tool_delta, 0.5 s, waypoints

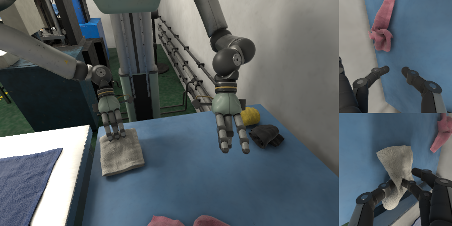R -210 470 468, 25 76 -60, 27 -65 -71, 7, tips 0 -9 144, 23 41 146, 0 16 148, -23 41 146. L 148 380 329, -4 79 -61, 6 61 79, 24, tips 0 22 145, 23 -103 129, 0 -20 146, -23 -102 129. Base. Camera 1378, -1 62 78, 100 2 0

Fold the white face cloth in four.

R500479498498500500493t500504499i500500500m500491497r500500500 L500500500500500500499t500501500i500500500m500500501r500500500 B500500500
